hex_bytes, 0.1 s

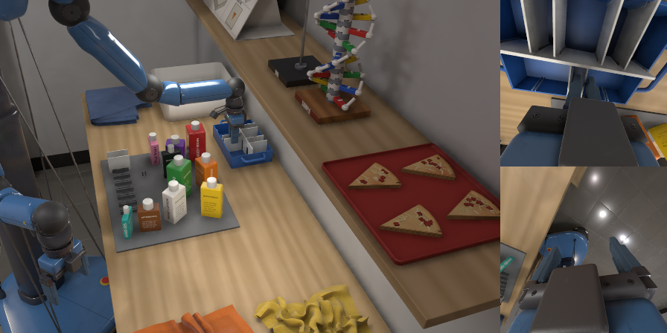R -412 982 815, 0 100 0, -44 0 -90, 94. L -23 1068 1632, 0 100 -1, 34 0 -94, 14. Base. Camera 1133, 2 59 81, 100 -4 0

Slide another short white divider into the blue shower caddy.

80080080080080080000080180179F800800800DA8800800800
